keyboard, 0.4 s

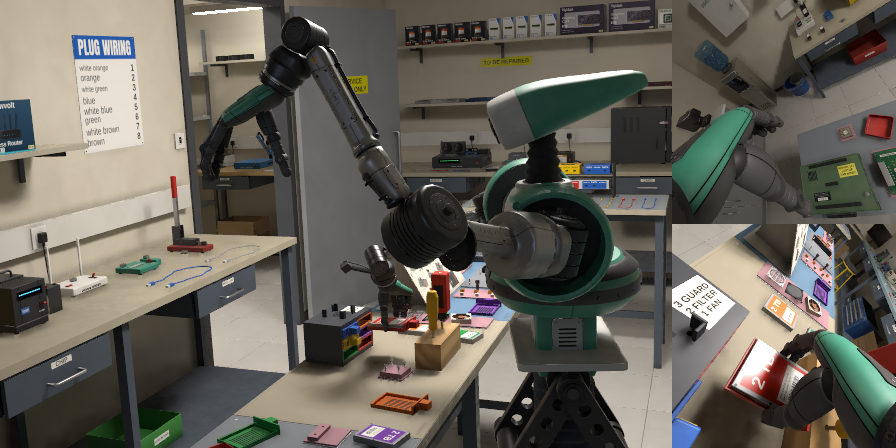R 117 665 2165, 1 100 -1, 48 1 88, 70, tips 15 4 125, 24 89 126, 6 90 125, -10 42 56, -22 42 51. L -143 138 1281, 0 100 0, 99 0 -15, 96, tips 15 12 123, 21 -106 124, 4 -106 125, -13 -107 122, -28 -104 102. Base. Camera 763, -1 18 98, 100 6 0

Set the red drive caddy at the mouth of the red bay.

R> a10 f42 w5 k1 l1 x15
